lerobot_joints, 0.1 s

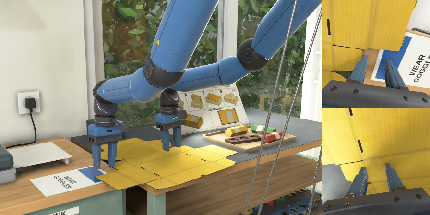R joints -16 32 45 -4 -78 17, 584 -90 889, 0 -7 -100, 1 100 -7, 43. L joints -5 28 51 -4 -80 5, 585 190 887, 0 7 -100, 1 100 7, 42. Torso joints 845. Base. Camera -389 766 1283, 76 -63 -19, -64 -77 -1
{"right_j1.pos": -15.6, "right_j2.pos": 31.8, "right_j3.pos": 45.0, "right_j4.pos": -3.9, "right_j5.pos": -77.9, "right_j6.pos": 17.0, "right_grip.pos": 45, "left_j1.pos": -4.7, "left_j2.pos": 27.9, "left_j3.pos": 51.2, "left_j4.pos": -4.0, "left_j5.pos": -79.6, "left_j6.pos": 4.8, "left_grip.pos": 45, "t1.pos": 845.0, "forward.pos": 0.0, "left.pos": 0.0, "turn_left.pos": 0.0}

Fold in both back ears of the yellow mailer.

{"right_j1.pos": -15.8, "right_j2.pos": 34.1, "right_j3.pos": 38.0, "right_j4.pos": -3.9, "right_j5.pos": -73.0, "right_j6.pos": 17.4, "right_grip.pos": 45, "left_j1.pos": -4.5, "left_j2.pos": 29.5, "left_j3.pos": 45.6, "left_j4.pos": -4.1, "left_j5.pos": -75.5, "left_j6.pos": 5.4, "left_grip.pos": 45, "t1.pos": 845.0, "forward.pos": 0.0, "left.pos": 0.1, "turn_left.pos": 0.0}
